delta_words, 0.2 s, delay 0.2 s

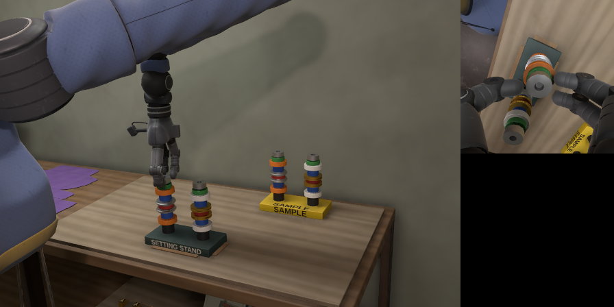R -193 430 1200, -1 100 -1, 12 1 99, 39, tips 0 -30 158, 15 31 160, -15 33 160. Base. Camera 612, -1 29 96, 100 5 0

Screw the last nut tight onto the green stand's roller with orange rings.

R left 3 up 28 away 2 open 26t500485515i500516518m500515518 B500500501
